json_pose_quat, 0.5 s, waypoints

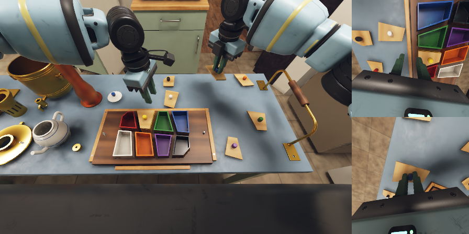R 648 -165 848, 1 0 -100, -79 -61 -1, 14. L 516 86 842, -3 -11 -99, -96 27 0, 32. Base. Head 0 58. Camera 212 0 1198, 52 0 -85, 0 -100 0
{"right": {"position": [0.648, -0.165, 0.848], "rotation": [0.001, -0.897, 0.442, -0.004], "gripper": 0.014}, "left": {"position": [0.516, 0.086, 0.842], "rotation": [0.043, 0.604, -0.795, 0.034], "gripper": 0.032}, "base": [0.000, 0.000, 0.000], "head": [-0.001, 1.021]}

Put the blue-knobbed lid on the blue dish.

{"right": {"position": [0.532, -0.081, 0.857], "rotation": [0.001, -0.879, 0.478, 0.002], "gripper": 0.000}, "left": {"position": [0.622, 0.053, 0.841], "rotation": [-0.042, 0.270, -0.962, -0.010]}, "head": [-0.002, 1.020]}
